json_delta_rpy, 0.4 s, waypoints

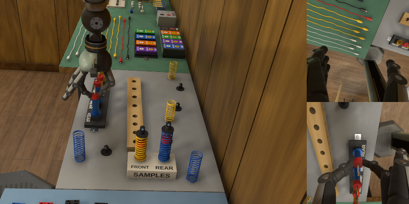R 403 -182 929, -3 0 -100, -99 11 3, 15, tips 0 -17 144, 23 88 141, 0 16 146, -23 81 144. L 445 275 1079, 0 0 -100, 0 -100 0, 126, tips 0 76 145, 23 -74 147, 0 -74 147, -23 -74 147. Base. Camera 312 -1001 1451, 27 79 -55, 96 -27 8

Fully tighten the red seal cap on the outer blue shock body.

{"right": {"position": {"x": -0.2, "y": -0.4, "z": -0.6}, "rotation": {"roll": 0.0, "pitch": -0.1, "yaw": -0.6}, "grip": 0.13, "thumb": {"thumb_x": 0.0, "thumb_y": -1.1, "thumb_z": 0.0}, "index": {"index_x": 0.0, "index_y": 0.5, "index_z": -0.3}, "middle": {"middle_x": 0.0, "middle_y": 1.4, "middle_z": 0.2}, "ring": {"ring_x": 0.0, "ring_y": 0.1, "ring_z": -0.1}}, "left": {"position": {"x": -0.1, "y": 0.0, "z": 0.0}}, "base": {"forward": 0.1, "left": 0.0, "turn_left": 0.0}}
